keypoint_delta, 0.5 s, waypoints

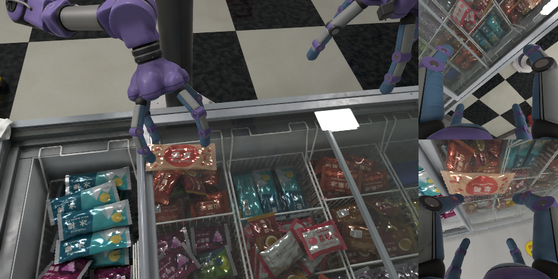R -41 565 365, 32 76 -56, 70 -59 -41, 148, tips 0 -84 179, 84 0 179, 0 84 179, -84 0 179. L 349 399 499, 0 100 0, -98 0 -19, 195, tips 0 110 179, 110 0 179, 0 -110 179, -110 0 179. Camera 1521, 5 84 54, 100 -6 0

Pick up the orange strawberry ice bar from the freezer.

R536512470428477650447631556i500500500m500500500r500500500 L500500500500500500500500500
